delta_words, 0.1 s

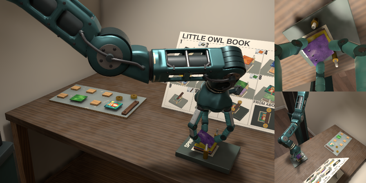R 203 419 689, -2 100 2, 0 2 -100, 48, tips 0 -35 153, 23 13 150, -30 18 152. Base. Camera 1330, 1 39 92, 100 -2 0

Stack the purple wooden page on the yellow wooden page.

R left 3 near 5 tipaway 1 tipright 1 close 15t500506498i500500500m506494497 B500500500
